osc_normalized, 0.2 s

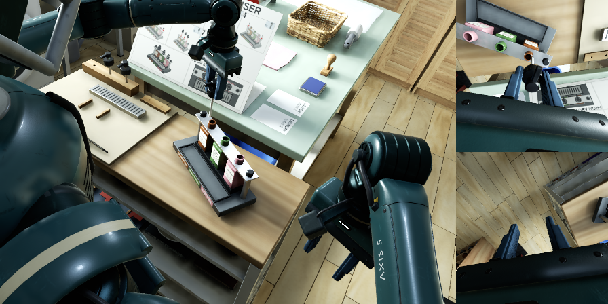R 359 -340 1075, 0 0 -100, 1 100 0, 46. L 545 126 1022, 1 -1 -100, 9 100 -1, 30. Base. Camera 5 -396 1536, 57 46 -69, 73 -66 16

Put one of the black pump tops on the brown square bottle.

[0.000, 0.000, 0.000, 0.000, 0.000, 0.000, 0.17, 0.008, -0.049, -0.012, -0.002, 0.002, -0.013, 1.00, 0.000, 0.000, 0.000]
